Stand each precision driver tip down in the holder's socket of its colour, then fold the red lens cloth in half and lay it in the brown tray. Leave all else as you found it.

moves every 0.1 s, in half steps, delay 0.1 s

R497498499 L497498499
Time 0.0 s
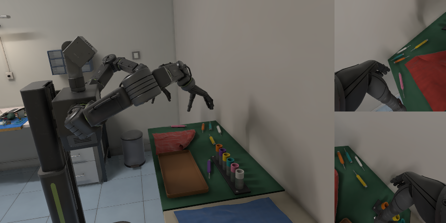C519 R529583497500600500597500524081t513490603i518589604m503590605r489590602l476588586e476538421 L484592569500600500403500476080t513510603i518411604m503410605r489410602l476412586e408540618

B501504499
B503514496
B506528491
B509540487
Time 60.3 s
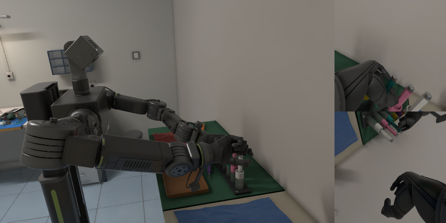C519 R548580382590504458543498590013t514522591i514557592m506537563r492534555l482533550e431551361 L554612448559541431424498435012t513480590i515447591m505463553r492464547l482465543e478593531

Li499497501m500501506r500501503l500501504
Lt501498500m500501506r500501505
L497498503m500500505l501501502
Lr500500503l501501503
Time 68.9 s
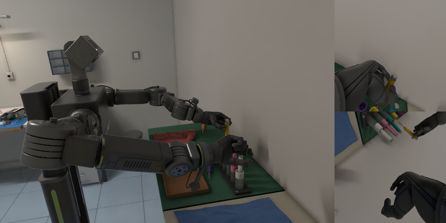C519 R548580382590504458543499590013t514522591i514557592m506537563r492534555l482533550e431551361 L552592459559541431424499435005t515475591i516451592m505462553r492464548l482465543e481578543

Lr500501502
L498504501m500500502
L498516501500500504500
L498532501500498506500
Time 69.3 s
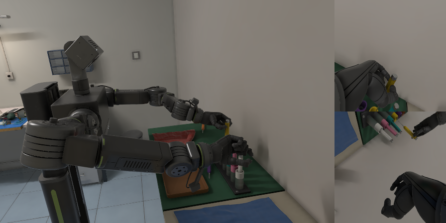C519 R549580382590504458543498590013t514522591i514557592m506537563r492534555l482533550e431551361 L553593459559541431424499435005t515475591i515451592m505463556r492465550l482466545e481578543

L497546499502498506500e500514489
L497556499e498526490
L498560501501500502500e494548492
L499558503e491558495
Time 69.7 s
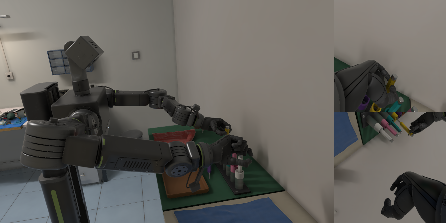C519 R549580382590504458543498590013t514522591i514557592m506537563r492534555l482533550e431551361 L553601458559543432425497434005t515475591i515451592m505463556r492465550l482466545e480583542

L497552503e492552492
L497546503e491550493
L496538502e491544493
L496528502e492534492
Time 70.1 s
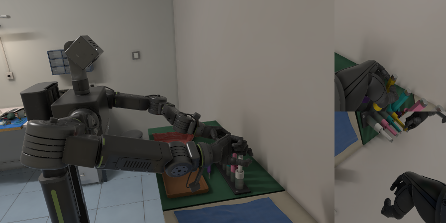C519 R549580382590504458543499590013t514522591i514557592m506537563r492534555l482533550e431551361 L553609458558544431425497434005t515475591i515451592m505463556r492465550l482466545e479591541

Le496518495
hold
hold
L499500503
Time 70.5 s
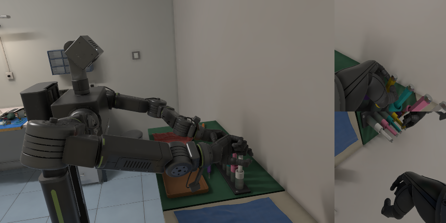C519 R549580382590504458543498590013t514522591i514557592m506537563r492534555l482533550e431551361 L553611458558543431425497434005t515475591i515451592m505463556r492465550l482466545e478593541

hold
Lt500497499r500500501l500500501
L496500502t500499500i500501500r500500501l500500501
L496502502t500501500i500499500r500500499l500500499
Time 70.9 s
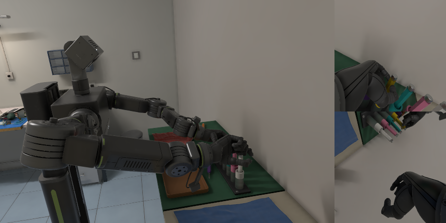C519 R549580382590504458543498590013t514522591i514557592m506537563r492534555l482533550e431551361 L553612458558543431425497434006t515475591i515451592m505463556r492465550l482466546e478593541

Lt500501500r500500499l500500499
Lt500502500i500498500
Lt500503500i500497500
Lt499505499i499493499m500500501r500500501l500500501
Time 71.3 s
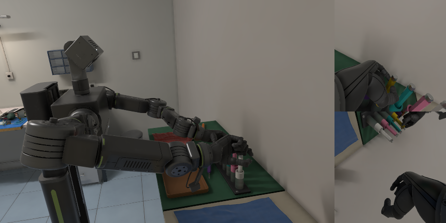C519 R549580382590504458543498590013t514522591i514557592m506537563r492534555l482533550e431551361 L553612458558543431425497434009t515478591i515448593m505463556r492465549l482466545e478594541

Lt499502499m500500503r500501502l500500502
Lt499500499m500501504r500502503l500500503
L494494507t500498500i500499500m500500504
L487486516m500500503r500500502l500500502
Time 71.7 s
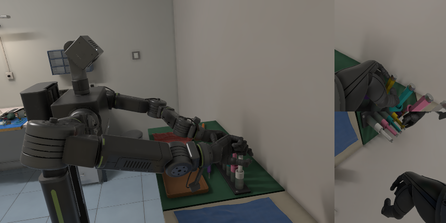C519 R549580382590504458543498590013t514522591i514557592m506537563r492534555l482533550e431551361 L553612458558543431425497434013t514479590i514443592m505464560r492467552l482466547e478594541

L475470530r500500502
L462448544l500500501
L456426551m500500501r500499502l501501502
L457410548e501458554
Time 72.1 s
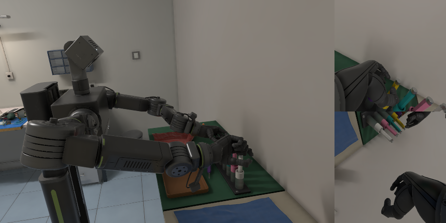C519 R549580382590504458542499591013t514522591i514557592m506537563r492534555l482533550e431551361 L548605464558543431425497434013t514478591i514443592m505463562r492467554l482467549e478592549

L465412541
L472428531
L479452522
L486472514
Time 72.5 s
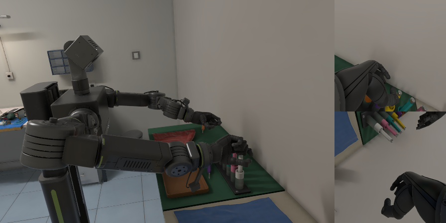C519 R548580382590504458543498590013t514522591i514557592m506537563r492534555l482533550e431551361 L543593470558543431425497434012t514478590i514443592m505463562r492466555l482467550e478586555

hold
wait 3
Lt500501501i500499502
Lt500505507i498493508
Lt500517513i498481513
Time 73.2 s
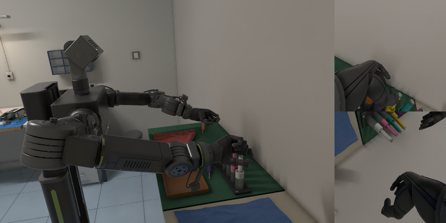C519 R549580382590504458543498590013t514522591i514557592m506537563r492534555l482533550e431551361 L542592470558543431425497434013t514479591i514442593m505463562r492466555l482467550e478585556

Lt502527512i499475510
Lt499525506i500479504
Lt498517500i501487499
hold
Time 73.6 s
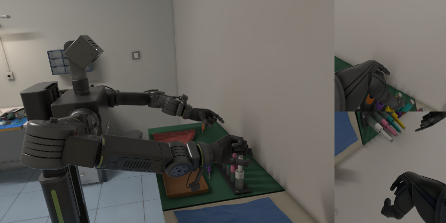C519 R549580382590504458543498590013t514522591i514557592m506537563r492534555l482533550e431551361 L542592470558543431425497434054t514506604i512415605m505463562r492466555l482467550e478585556

hold
hold
L494510500507504501500t500497501i500503501
L490522498515510505500t500489501i500512501
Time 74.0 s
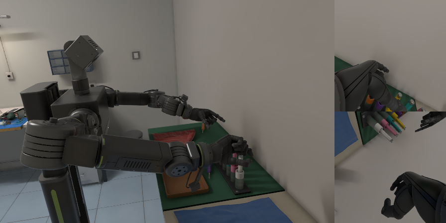C519 R549580382590504458543498590013t514522591i514557592m506537563r492534555l482533550e431551361 L542592470558544432425497434060t513510603i513412604m505463562r492466555l482467550e478585556

L488532496532522509500t500484501i500517501
L487538495546534511500i500514500e503466507
L487540495556542514500t500489500i500513500e504450509
L487538495561544516500t500488500i500513500
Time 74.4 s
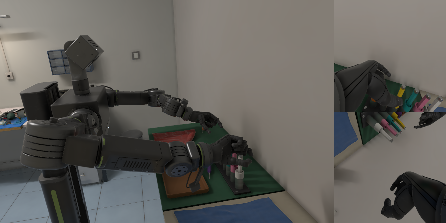C519 R549580382590504458543499590013t514522591i514557592m506537563r492534555l482533550e431551361 L540599469545562435415506447035t513494604i513430605m505463562r492466555l482467550e478581557

L487538495563546517500t500486500i500513500
L486538493563546517500t500489500i500505500
L488542492563546517500t500493500i500504500
L488546492563546517500t500497500
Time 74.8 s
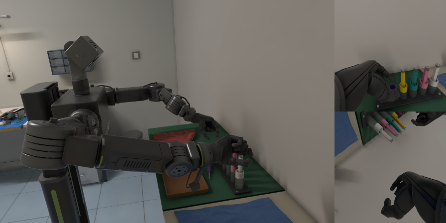C519 R548580382590504458543498590013t514522591i514557592m506537563r492534555l482533550e431551361 L538607468523585453404511474016t513480605i513440605m505463562r492466555l482467550e479574555

L488552492563548517500t500500499e508466456
L488562492563546515500t500494499i500506499m500500498r500500499l500500499
L490574491560544514500t500499500i499500500m500500499r499500500l500499500
L490584491555540512500t500495499i500503499l500500499
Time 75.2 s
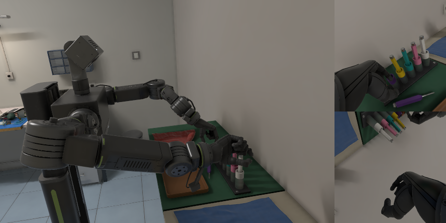C519 R548580382590504457543498590013t514522591i514557592m506537563r492534555l482533550e431551361 L536617468506598482400507503010t513477604i513445605m505463561r492466555l482467550e480570547

L491580493539530510500t500502501i500498501m500500501r500500501l500500501
L492568497524518505500
L494544500
L496520502504502500500t500501500
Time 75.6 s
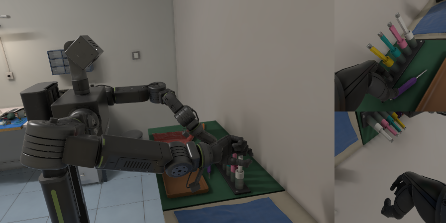C519 R549580382590504458543498590013t514522591i514557592m506537563r492534555l482533550e431551361 L535629467500600499401501517013t513479605i513443606m505463562r492466556l482467550e481573541

L496506502
hold
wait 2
L496508502
L496518502
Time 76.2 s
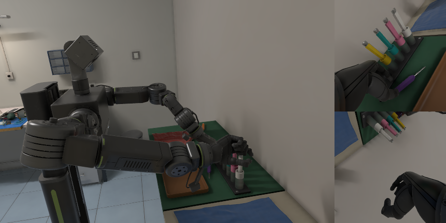C519 R549580382590504458543498590013t514522591i514557592m506537563r492534555l482533550e431551361 L535630467500600500401500517013t513479605i513442606m505463562r492466556l482467551e481574541

L496526502e500512494
L496528502e501510491
L496528502
L496526502
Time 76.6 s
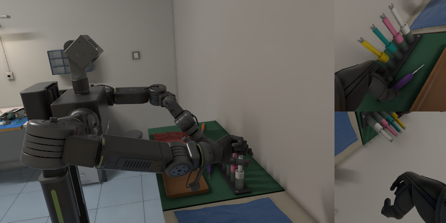C519 R549580382590504458543499590013t514522591i514557592m506537563r492534555l482533550e431550360 L534634467500600500401500517013t513479605i513442606m505463562r492466556l482467551e481576540

L498518501
L499508503
hold
hold
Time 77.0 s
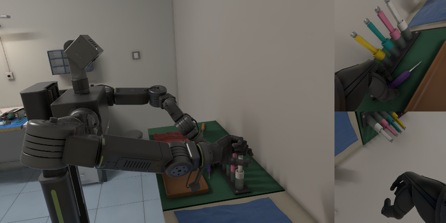C519 R549580382590504458543498590013t514522591i514557592m506537563r492534555l482533550e431550360 L534637467500600500401500517013t513479605i513442606m505463562r492466556l482467551e481577540

hold
Lt500497500i500504500
L498500501t500494500i500506500
Li500506500
Lt500495500i500507500
